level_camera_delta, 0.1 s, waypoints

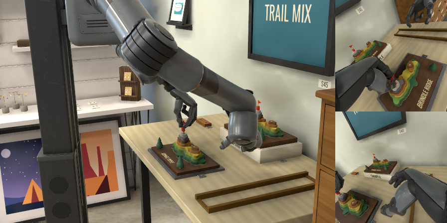R 194 431 1144, -39 63 67, 88 4 47, 64, tips 17 6 124, 27 87 125, 6 87 125, -13 41 66. L 43 441 1395, -17 98 -13, -98 -15 12, 0, tips 17 -41 123, 24 -55 124, 6 -57 125, -14 -43 56. Base. Camera 566, -1 27 96, 100 3 0

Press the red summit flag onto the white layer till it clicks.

R500500500500500499499t500499500i500500500m500500500r500500500 L500501500501502498500t500493498i500503499m500509495r500500500 B500500500
